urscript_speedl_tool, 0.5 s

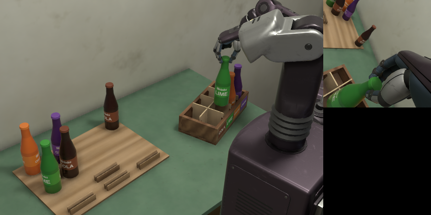R 209 651 1190, -5 100 6, -99 -6 16, 15, tips 13 24 104, 21 52 106, 5 52 105, -9 35 47, -18 35 43. Base. Camera 915, 1 58 82, 100 -1 0

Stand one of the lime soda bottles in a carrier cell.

speedl(in_tool([0.004, -0.006, 0.063, 0.00, 0.00, 0.00]), a=5)
rq_move(254)
set_thumb([0.000, 0.000, 0.000])
set_index([0.000, 0.000, 0.000])
set_middle([0.000, 0.000, 0.000])
set_ring([0.000, 0.000, 0.000])
set_little([0.000, 0.000, 0.000])
set_base([0.000, 0.000, 0.000])
